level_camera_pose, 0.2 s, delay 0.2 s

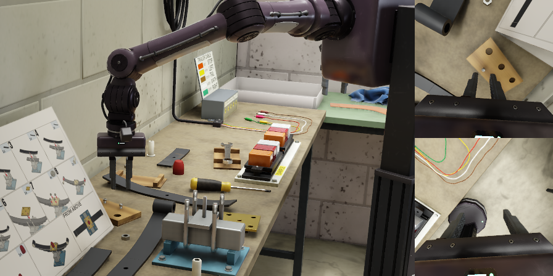R 475 441 2432, 1 100 0, 85 0 53, 79. L -181 531 1562, 1 100 0, -99 1 -15, 24. Base. Camera 609, 1 25 97, 100 -5 0
R619610858501600500585500553079 L455633641501600500401501485024 B500500500

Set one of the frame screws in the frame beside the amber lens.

L455635640501600500401501484024
